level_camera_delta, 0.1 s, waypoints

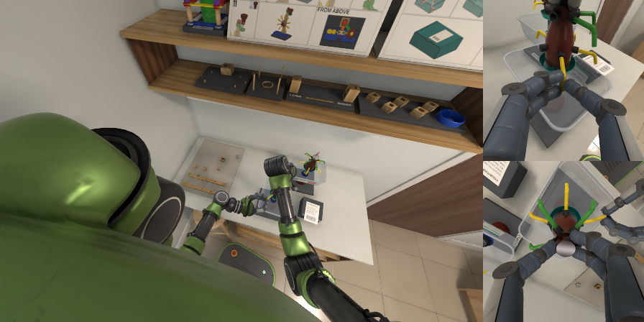R 194 725 338, 0 100 0, -91 0 -42, 15, tips 0 -15 144, 12 16 146, -12 16 146. L 121 803 288, 83 37 42, 47 -5 -88, 0, tips 0 9 145, 12 -8 147, -12 -9 147. Base. Camera 1019, 0 83 55, 100 0 0

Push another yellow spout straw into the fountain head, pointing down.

R500501500500500499486t500521490i500483493m500483493 L503500502500500500499t500492496i500506497m500507497 B499500500
